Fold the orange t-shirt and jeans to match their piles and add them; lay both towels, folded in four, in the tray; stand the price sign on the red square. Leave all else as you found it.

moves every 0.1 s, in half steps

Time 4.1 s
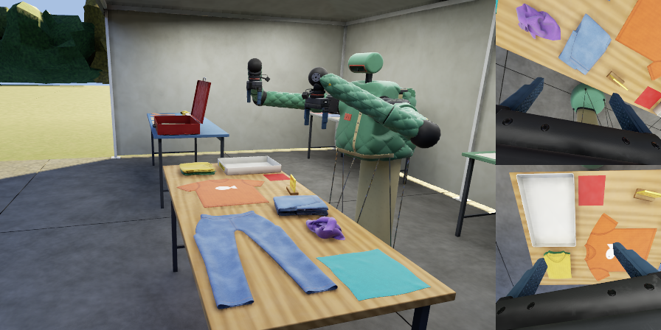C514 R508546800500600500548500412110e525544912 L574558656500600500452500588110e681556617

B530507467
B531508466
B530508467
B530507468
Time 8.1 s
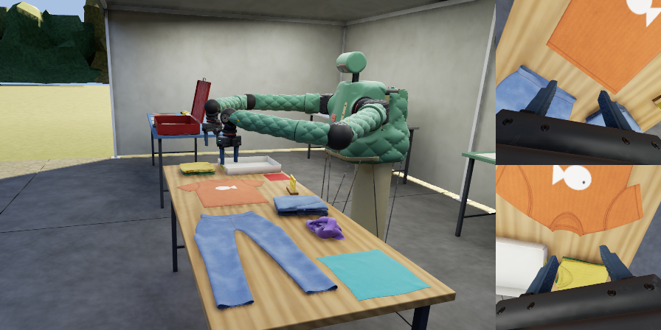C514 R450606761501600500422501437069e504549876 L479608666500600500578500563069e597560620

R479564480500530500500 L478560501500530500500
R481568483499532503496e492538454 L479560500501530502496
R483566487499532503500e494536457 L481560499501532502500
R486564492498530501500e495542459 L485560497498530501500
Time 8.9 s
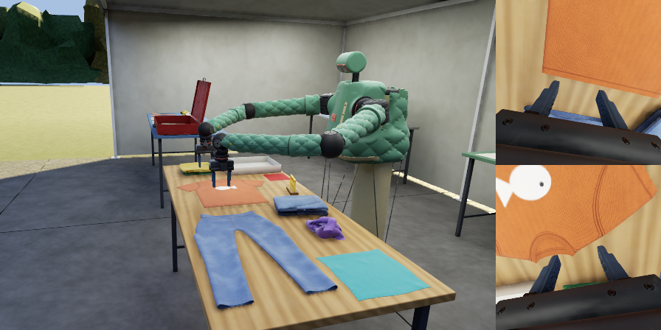C514 R441637755501600500405501469062e503564865 L470637665501600501595499530062e591571626

R493574499499500503497 L493574499499500503497
R496562500 L496562500
R498546501500500500500 L497546499
R500528500 L500532500e481520522
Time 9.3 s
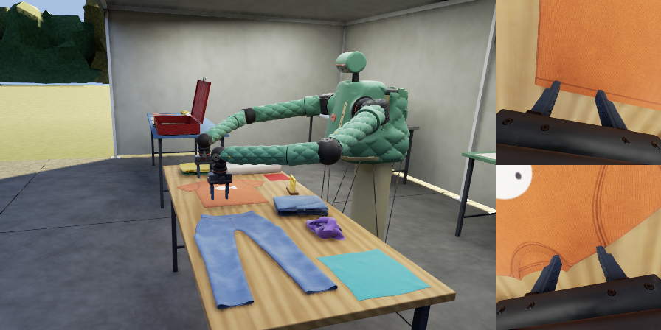C514 R440652755500600500405500469059e504571862 L469652664500600500595500530059e590579629

R501514502 L501514502e477508520
Le482508517
hold
L501496502
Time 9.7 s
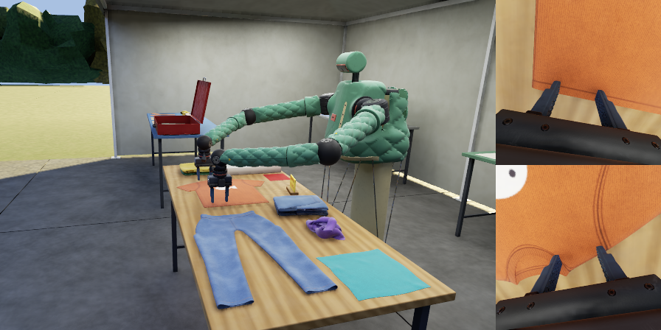C514 R440655755500600500405500469059e504572862 L469655664500600500595500530059e590579629

hold
hold
L502494503
R502494503 L502492503
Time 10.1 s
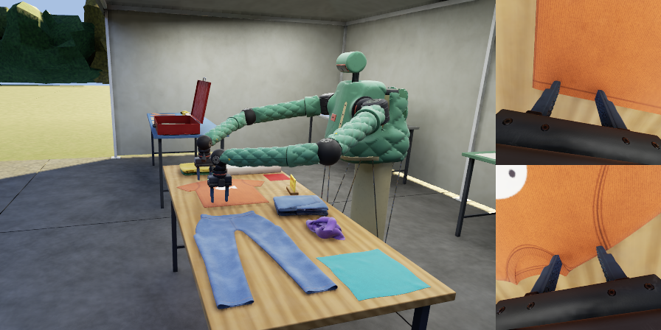C514 R440654755500600500405500469059e504572862 L468654664500600500595500530059e590579629

hold
hold
hold
R503498501 L501500502
R504502502 L501502502
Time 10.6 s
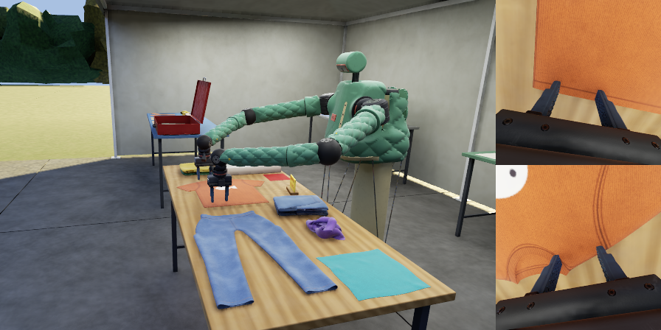C514 R440654755500600500405500469059e504572862 L468654664500600500595500530059e590579629

R504506502 L501506502
R502508503 L501508502
R502510503 L503508501
R504510502 L503508501
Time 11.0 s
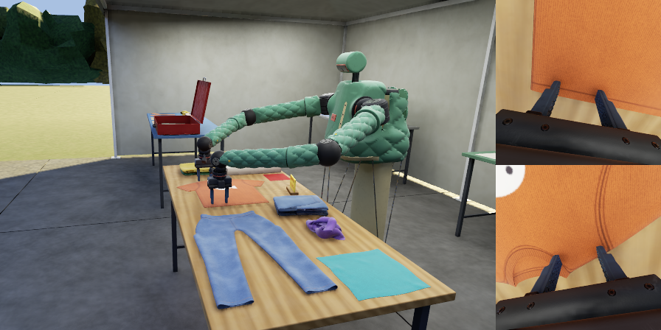C514 R440657755500600500405500469059e504573862 L468657664500600500595500530059e590580630

R504508502 L501508502
R504506502 L501506502
R504504502 L503504501
R504502502 L503502501
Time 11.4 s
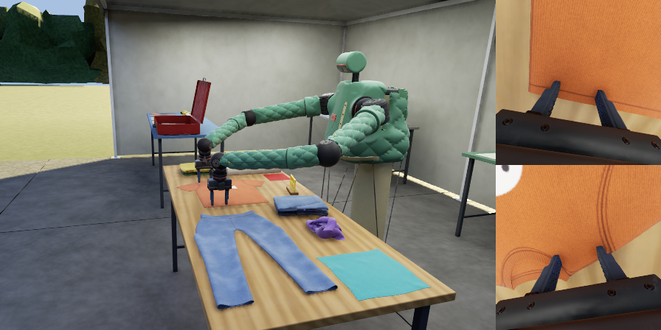C514 R440658755500600500405500469059e505574862 L468658664500600500595500530059e590581630

hold
R501502502
hold
hold
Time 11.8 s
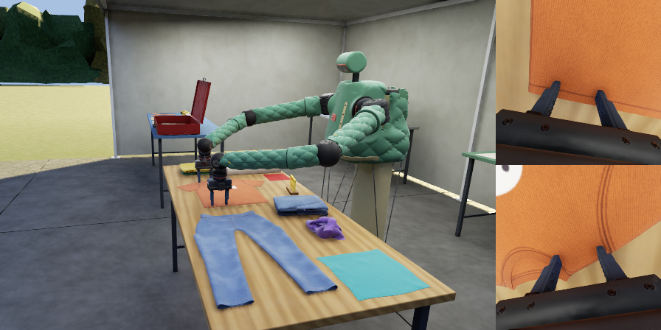C514 R440658755500600500405500469059e505574862 L468658664500600500595500530059e590581630

R501502502500500500491 L501502502499500498491
hold
L503502501500500500500
hold
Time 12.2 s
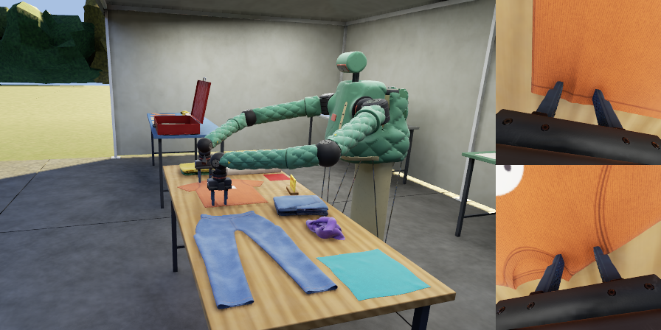C514 R440658755500600500405500469050e505574862 L468658664500600500595500530050e589581630

hold
R504502502500500500493 L503502501500500500493
hold
R503502501500500500492 L503502501500500500491
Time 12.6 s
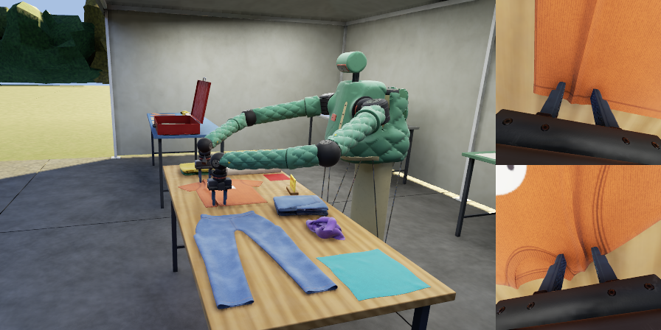C514 R440658755500600500405500470036e505574862 L468658664500600500595500530035e590581630

hold
hold
hold
R502502503500500500490 L503502501500500500492
R502502503500500500490
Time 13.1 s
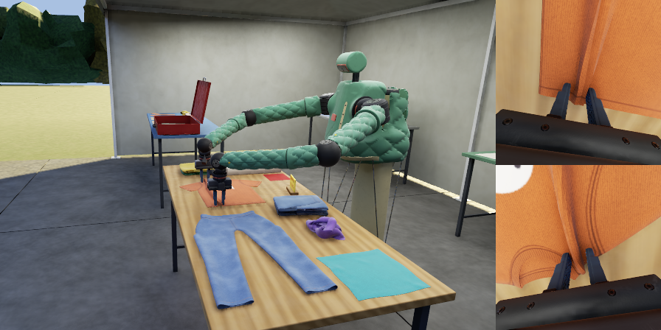C514 R440658755500600500405501470026e505574862 L468658664500600501595500530027e590581630

R503502501498500501503
hold
hold
R502502503500500500490 L503502501499500498492
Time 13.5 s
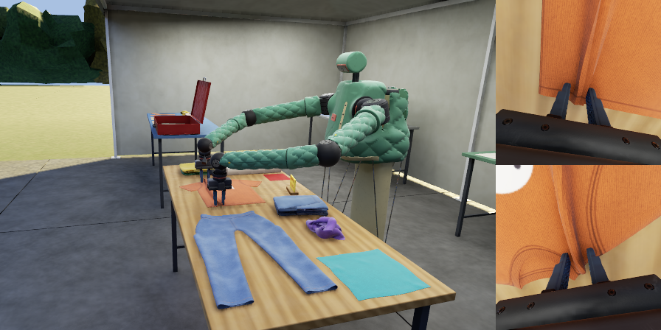C514 R440658755500600499405500470029e505574862 L468658664500600500595500530019e590581630

R504502502500500500490
R503502501500500500490
R501502502
hold
R501502502501500502493 L503502501500498500492
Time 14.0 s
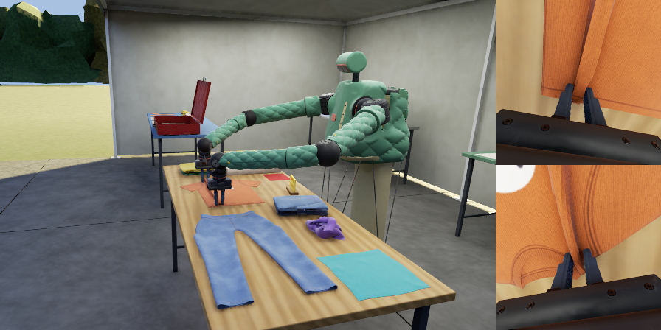C514 R440658755500600500405500470019e505574862 L468658664500600500595499530019e589581630

hold
R504502502500500500500 L503502501500500500500
R504502502500500500494 L503502501500500500494
R504502502500500500494 L503502501500500500494
